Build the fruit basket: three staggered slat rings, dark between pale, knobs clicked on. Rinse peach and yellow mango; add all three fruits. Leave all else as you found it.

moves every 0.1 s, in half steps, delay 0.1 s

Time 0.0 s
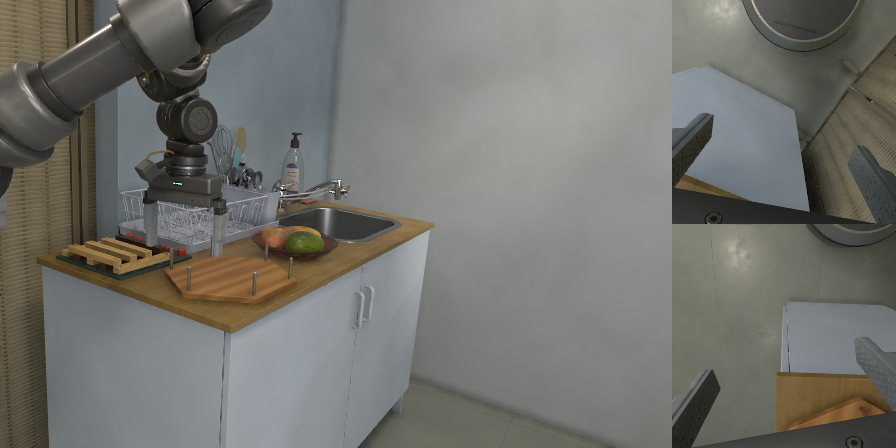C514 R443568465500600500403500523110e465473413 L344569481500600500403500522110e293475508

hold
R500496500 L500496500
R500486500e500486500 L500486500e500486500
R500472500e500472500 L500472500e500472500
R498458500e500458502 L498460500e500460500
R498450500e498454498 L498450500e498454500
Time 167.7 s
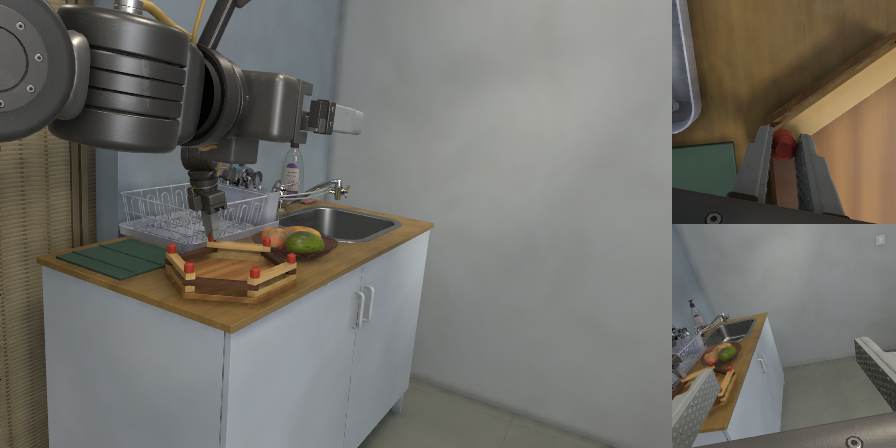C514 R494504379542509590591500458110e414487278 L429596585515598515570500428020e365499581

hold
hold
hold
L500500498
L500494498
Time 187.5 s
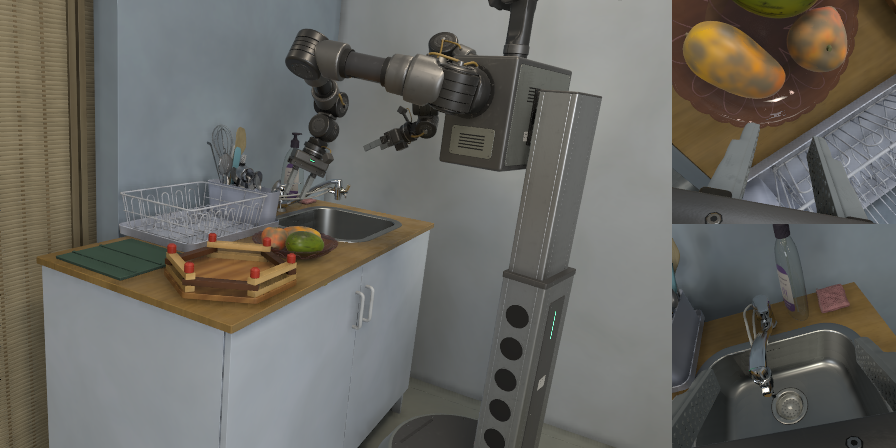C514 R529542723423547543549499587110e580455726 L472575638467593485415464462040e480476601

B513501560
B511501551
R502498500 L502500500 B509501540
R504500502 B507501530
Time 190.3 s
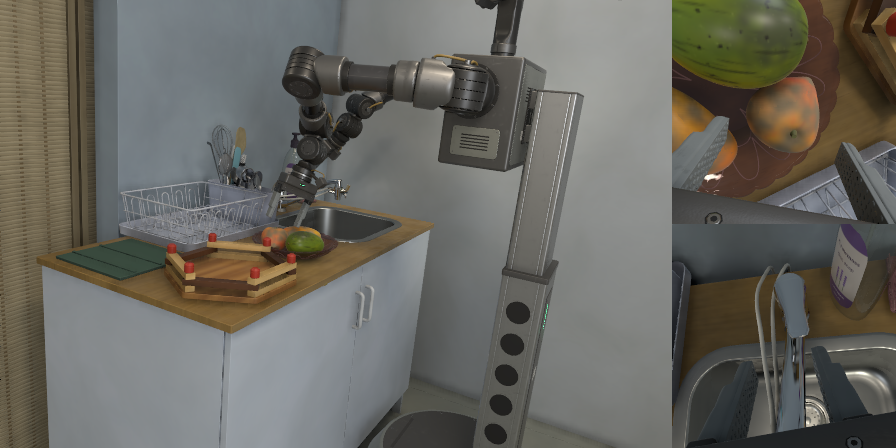C514 R480570746444580522537500593045e569482749 L470591622470593481422464449087e481488590

R487514519
hold
R502500502500500500500
hold
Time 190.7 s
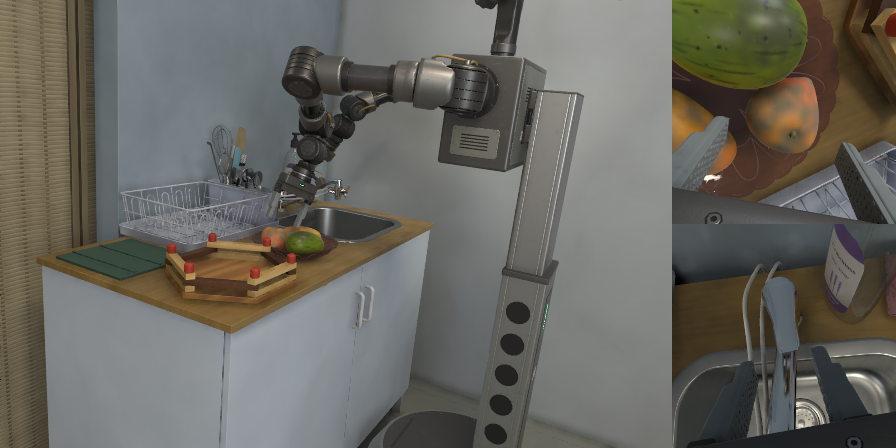C514 R478572748446582521537500593045e568484747 L470591622470593481422464449087e481488590

hold
R496506502 L496510498500500500504
R490516503 L492522496
R482530507 L486544491
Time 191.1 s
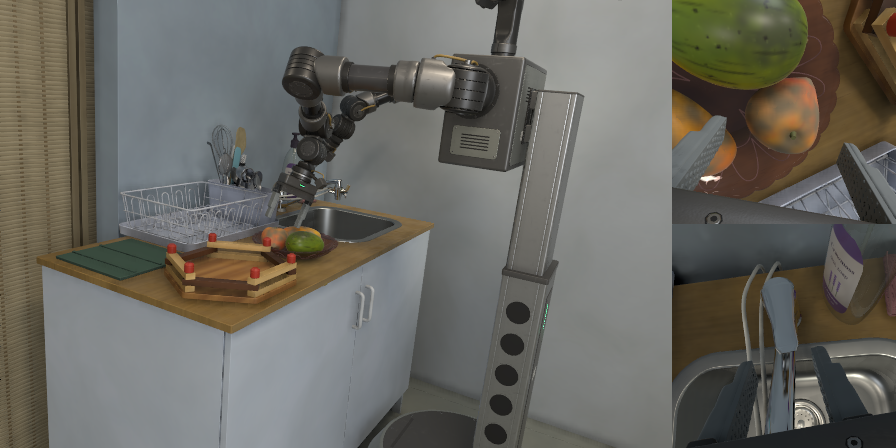C514 R477573749446582521537500593045e567485747 L470593621470593481422464449091e481489589

R473540509 L483556489
R469544510 L483558487
R471544510 L485548489
R475536509e485544479 L490534493
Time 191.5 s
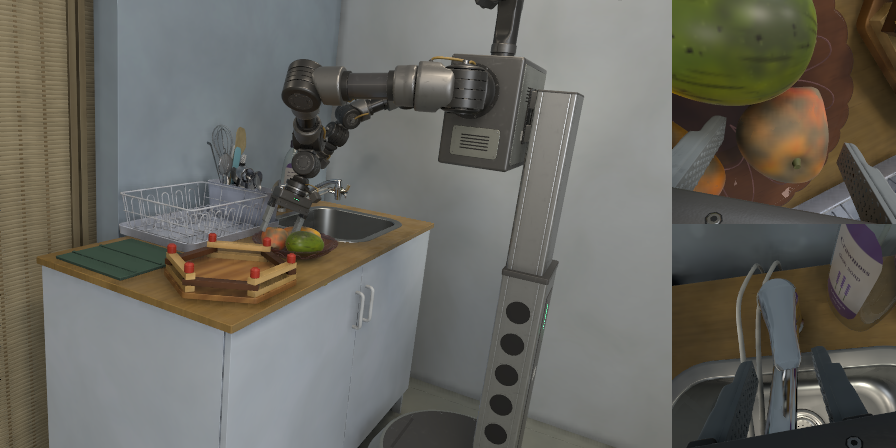C514 R472581751447582521537500593045e563493742 L466603619470593481422464449091e481497589

R482528507 L494522496
R488518505 L498510498
R492512504
hold
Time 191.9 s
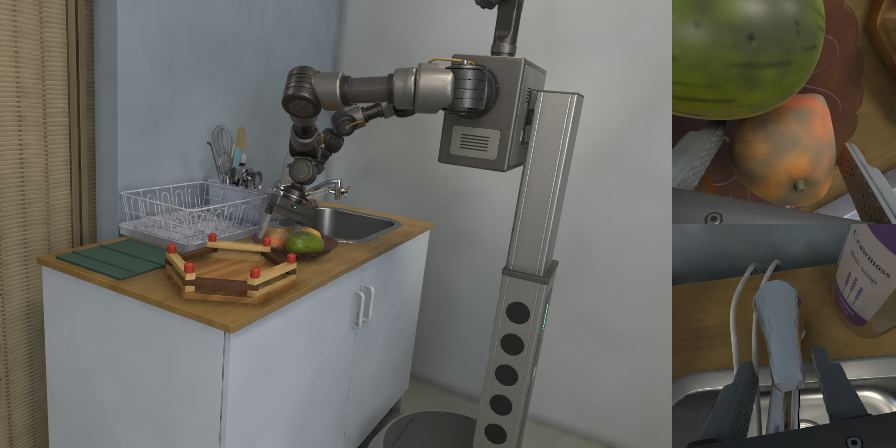C514 R469586752447582521537500593045e561498739 L465606619470593481422464449091e481500588

L500500500
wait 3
R500500500
R500500500500500500460 L500500500500500500497
R500500500500500500460
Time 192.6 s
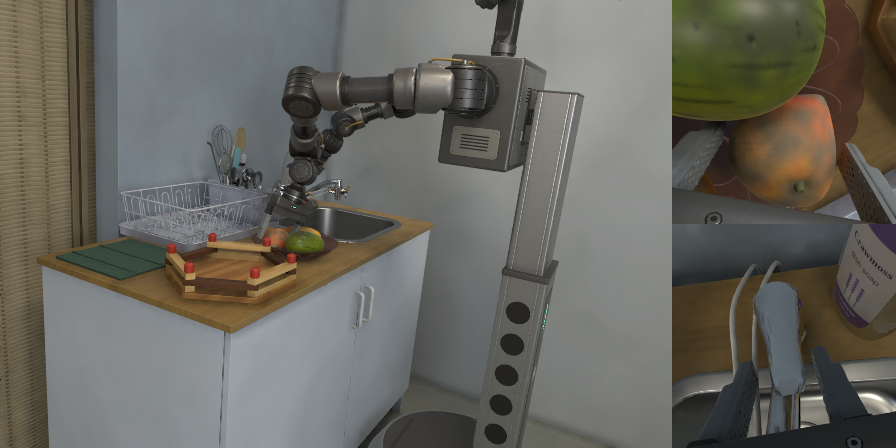C514 R468586752446582521537500593045e560499739 L465606619470593481422464449091e481500588

R500500500500500500460
R500500500500500500462 L500500500500500500497
hold
R500500496 L500500498500500500497
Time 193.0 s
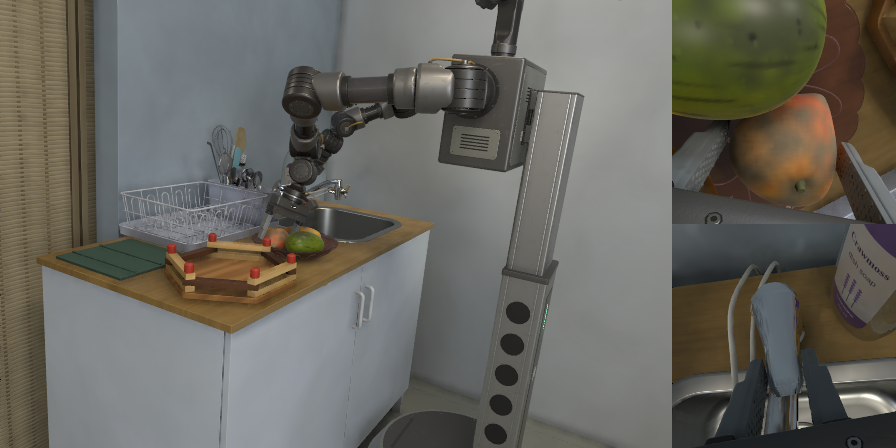C514 R469586753446582522537500593029e560499739 L465606619470593481422464449085e481500588

hold
L500500498500500500497
L500498500
L500498500500500500497
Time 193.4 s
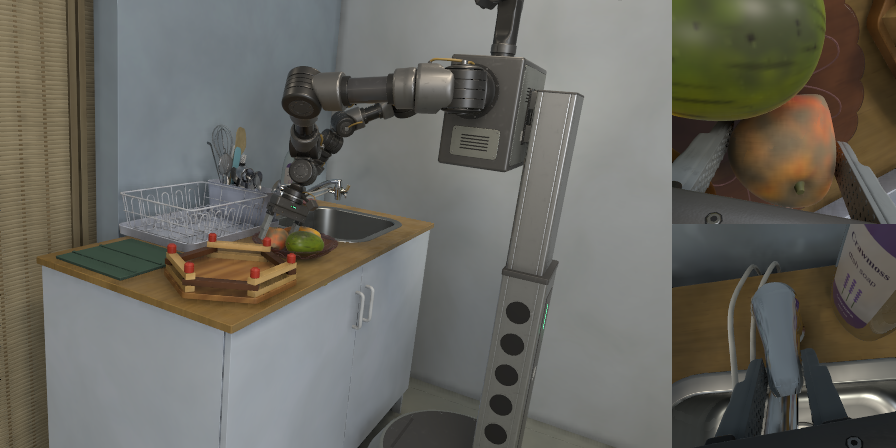C514 R469586753446582522537500593029e560499739 L465606619470593481422464449079e481500588

hold
L500500500500500500497
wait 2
L500500498500500500497
hold
L502498500
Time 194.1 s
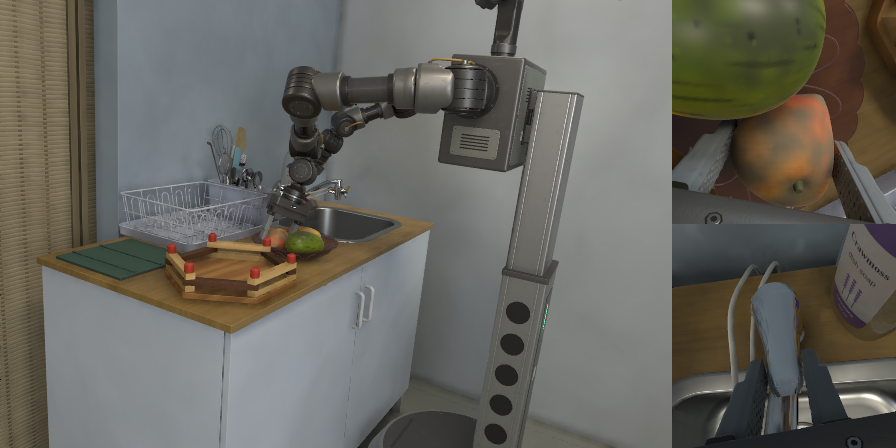C514 R469586753446582522537500593029e560499739 L465606619470593481422464449074e481500588

L504490500500500500497
L508476504
L514454509
L521436513
